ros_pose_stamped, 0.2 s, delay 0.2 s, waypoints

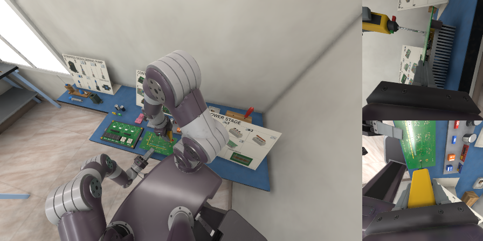R 231 -227 239, -20 -11 -97, 49 -87 0, 46. L 302 -126 72, 8 -100 1, 1 -1 -100, 2. Base. Head -49 57. Camera -14 -52 848, 36 -41 -84, -75 -66 0
right_pose: {position: {x: 0.2313, y: -0.2270, z: 0.2395}, orientation: {x: 0.961, y: 0.251, z: -0.112, w: 0.028}}
right_gripper: {position: 0.0463}
left_pose: {position: {x: 0.3023, y: -0.1256, z: 0.0717}, orientation: {x: -0.026, y: 0.704, z: -0.709, w: 0.031}}
left_gripper: {position: 0.0018}
base: {forward: 0.0000, left: 0.0000, turn_left: 0.000}
head: {pan: -0.851, tilt: 1.000}

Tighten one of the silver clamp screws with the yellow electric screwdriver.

right_pose: {position: {x: 0.2308, y: -0.2270, z: 0.2319}, orientation: {x: 0.961, y: 0.252, z: -0.111, w: 0.029}}
right_gripper: {position: 0.0364}
left_pose: {position: {x: 0.3027, y: -0.1255, z: 0.0707}, orientation: {x: -0.027, y: 0.703, z: -0.710, w: 0.032}}
left_gripper: {position: 0.0000}
base: {forward: 0.0000, left: -0.0001, turn_left: 0.001}
head: {pan: -0.842, tilt: 1.001}
